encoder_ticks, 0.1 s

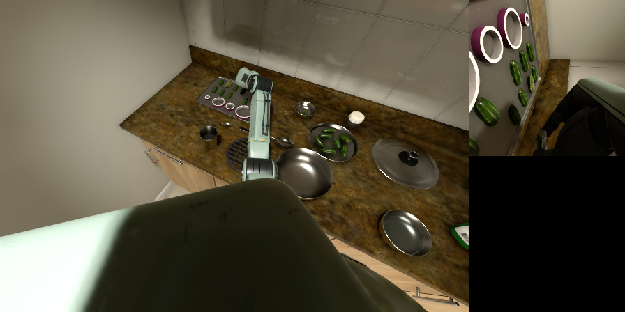R joints -71 44 64 19 -47 -81, 322 827 934, 55 56 -62, -65 75 9, 8, tips 19 37 148, 21 76 150, 9 52 83, -14 49 73. Torso joints 560. Base. Head 76 58. Camera 47 67 1526, 13 51 -85, 97 -24 0
1235,2553,2773,2268,1516,1132,8,19,37,148,21,76,150,9,52,83,-14,49,73,560,0,0,2048,2914,2707

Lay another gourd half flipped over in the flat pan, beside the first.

1224,2511,2868,2196,1513,1282,0,20,42,147,22,71,149,8,52,83,-14,49,74,560,0,0,2048,2913,2707
